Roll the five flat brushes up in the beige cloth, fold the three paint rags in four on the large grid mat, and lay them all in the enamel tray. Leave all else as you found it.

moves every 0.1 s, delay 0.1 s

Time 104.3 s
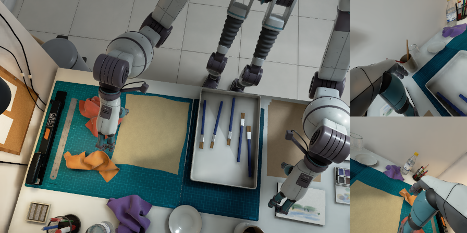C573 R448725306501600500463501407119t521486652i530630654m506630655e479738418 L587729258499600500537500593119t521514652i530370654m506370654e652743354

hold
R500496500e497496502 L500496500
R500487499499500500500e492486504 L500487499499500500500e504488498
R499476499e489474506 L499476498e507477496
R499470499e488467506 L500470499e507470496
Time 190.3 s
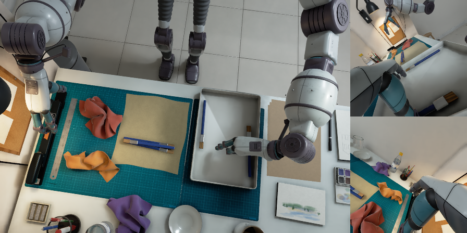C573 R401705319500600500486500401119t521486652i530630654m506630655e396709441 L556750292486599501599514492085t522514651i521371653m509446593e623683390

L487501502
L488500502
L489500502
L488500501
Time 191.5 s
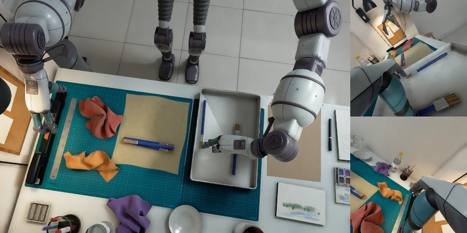C573 R401705319500600500486500401119t521486652i530630654m506630655e396709441 L544751294486599501599514492085t522514651i521371653m509446593e619686389

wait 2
L501493500e505494499
L502486500
L502481499
L502483500t500492502i500509502
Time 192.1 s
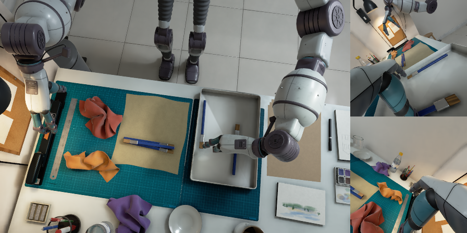C573 R401705319500600500486500401119t521486652i530630654m506630655e396709441 L544749294486599501599514492085t522514651i521371653m509446593e620684388

L505488499500500499500i500508502
L508493499500500498500t500489503i500510503m500500498
L510498499500500498500t500496500i500504500m500499500
L510499499500500498500t500495500i500506500m500500501
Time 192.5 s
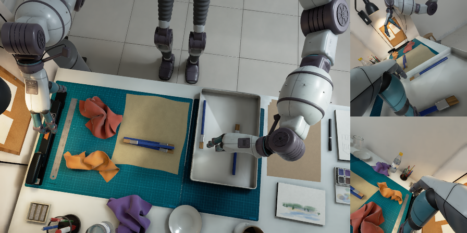C573 R401705319500600500486500401119t521486652i530630654m506630655e396709441 L546743294488599501599512492073t522506654i521379655m509446593e622682388

L510499499500500498500t500493499i500507499m500500501
L510498499500500497500t500491500i500509500
L511498499500500497500t500489500i500510500
L511498499500500497500t500490499i500511494
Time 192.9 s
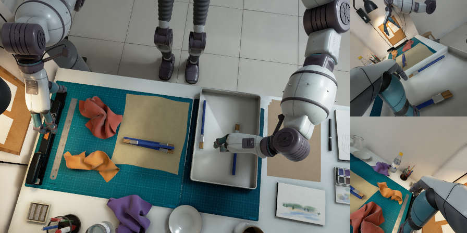C573 R401705319500600500486500401119t521486652i530630654m506630655e396709441 L550742293491600501599509492060t522497653i522389655m509446593e624680388

L510499500t500490494i501511489
L509498499500500498500t501490487i502510484
L506500499500500498500t502490483i503508486
L503502499500500498500i502509492
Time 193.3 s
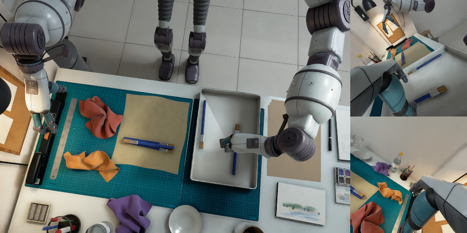C573 R401705319500600500486500401119t521486652i530630654m506630655e396709441 L555742293494600501600506492038t522483648i523404643m509446593e626679389

L501504500t501494492i502509497
L501504500500500499500t500492496i501510499
L501504500500500499500t500490498i501505500
L501504499500500498500t500492499i500505500
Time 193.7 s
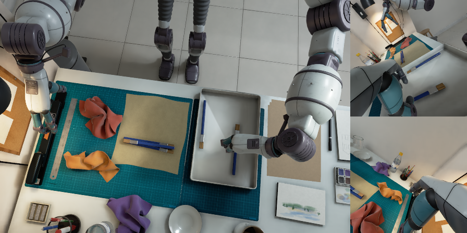C573 R401705319500600500486500401119t521486652i530630654m506630655e396709441 L556743293496600501600504492023t524474634i526416635m509446593e626679388

L501504499t500494500i500503500
L501504499t500498500i500501500
L502504500499500499500t500502499i500503499m500500499
L502504500t500502500i500501500m499500500
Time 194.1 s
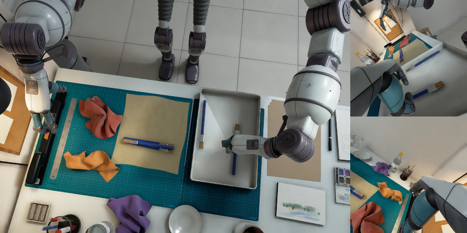C573 R401705319500600500486500401119t521486652i530630654m506630655e396709441 L557745292498600501600502492012t524465633i526420635m509446593e625679388

L502503500500500498500t500498500m500500501
L501504500t500496501m500500501
L500502499t500496500
Lt500499499i500502499m500500499
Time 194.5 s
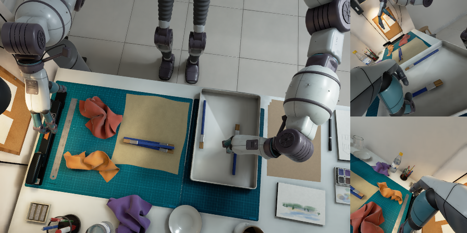C573 R401705319500600500486500401119t521486652i530630654m506630655e396709441 L557746292500600500600500492011t524465633i526421635m508446593e625679388

Lt500500499i500500501
Li500501500
L500501500t500498500i500502499m500500499
L500508500500502500500t500499501i500499500m500500501
L500516501500504500500i500499500m500500501
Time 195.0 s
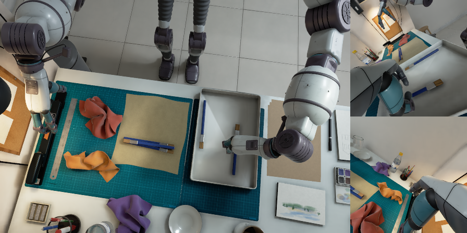C573 R401705319500600500486500401119t521486652i530630654m506630655e396709441 L557746292500600500600500492009t524464632i526422635m508446592e625679388

L501521501500505500500
L501520500500505500500
L500515500
L500511500
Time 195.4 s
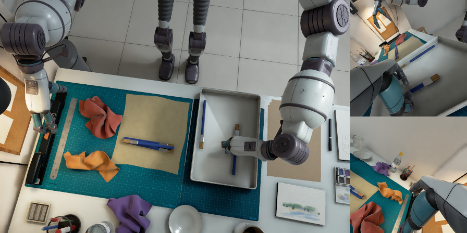C573 R401705319500600500486500401119t521486652i530630654m506630655e396709441 L558754292500600500599500486009t524463633i526421635m508446593e621681387

L500508500
L500508500
hold
hold
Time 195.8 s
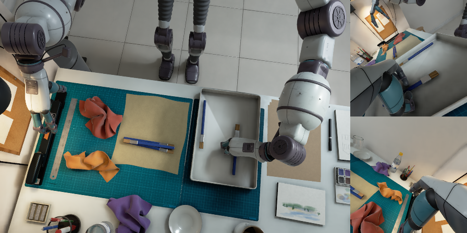C573 R401705319500600500486500401119t521486652i530630654m506630655e396709441 L558758292500600500599500485009t524463633i526421635m508446593e619682386

hold
hold
Lt500498500i500502500
Lt500495500i500505500
hold
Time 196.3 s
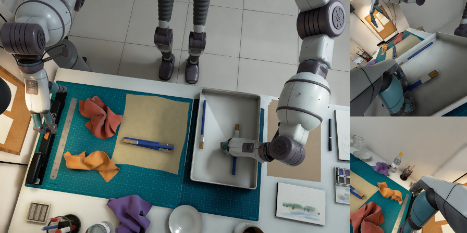C573 R401705319500600500486500401119t521486652i530630654m506630655e396709441 L557758292500600500599500485008t524462633i526422635m508446593e619682387

Lt500496500i500505500
Lt500497500i501505500
Li501505500
Lt500497500i500502500
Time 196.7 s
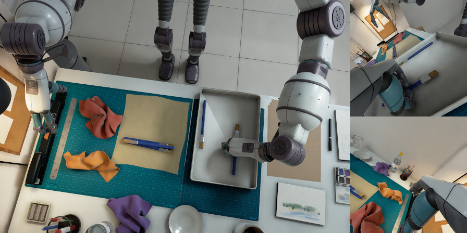C573 R401705319500600500486500401119t521486652i530630654m506630655e396709441 L557758292500600500599500485000t524457634i527428636m508446593e619682387

Lt500500499i500501499m500500499
Lt500498498i500503498m500500497
Lt501496497i501505497m500501496
Li501504498m500500496
Lt501495498i501505498m500500496
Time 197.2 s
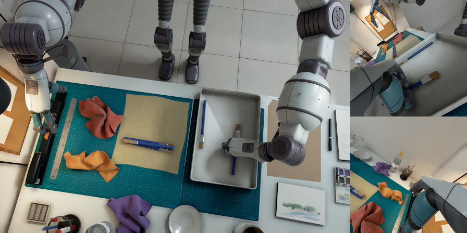C573 R401705319500600500486500401119t521486652i530630654m506630655e396709441 L558758292500600500599500485000t524457633i527430635m508446591e619682387

Lm500500496
Lm500500496
Lt501495498m500500496
hold
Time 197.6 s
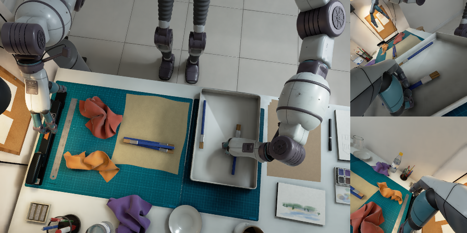C573 R401705319500600500486500401119t521486652i530630654m506630655e396709441 L557758292500600500599500485000t524456633i527430635m509446585e619682387

L500496500m500500496
L500492500
L500490500e506494499
L500491500m500499498
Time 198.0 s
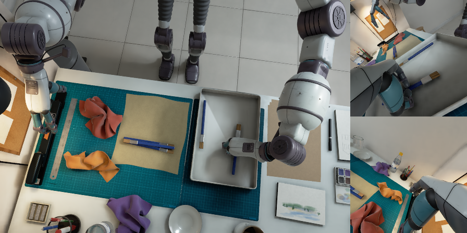C573 R401705319500600500486500401119t521486652i530630654m506630655e396709441 L557757292500600500599500485000t524456633i527430635m509446581e620682387

L501490500
L500489500
L500483500
L500478500
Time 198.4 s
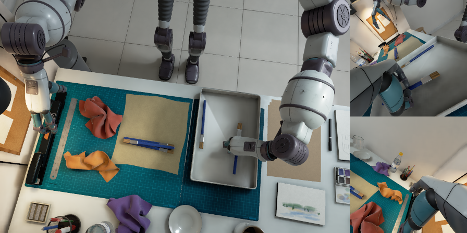C573 R401705319500600500486500401119t521486652i530630654m506630655e396709441 L557752292500600500599500485000t524456633i527430635m509445579e622680386

L500483500
hold
hold
L500500499
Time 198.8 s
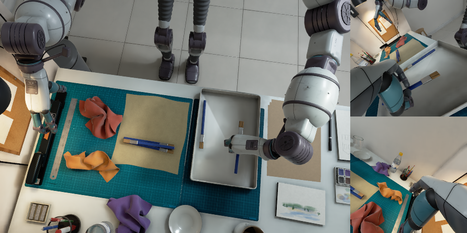C573 R401705319500600500486500401119t521486652i530630654m506630655e396709441 L557746292500600500599500485000t524456633i527430635m509445579e623678386

hold
hold
L492494501500494500500
L484488501500486500500
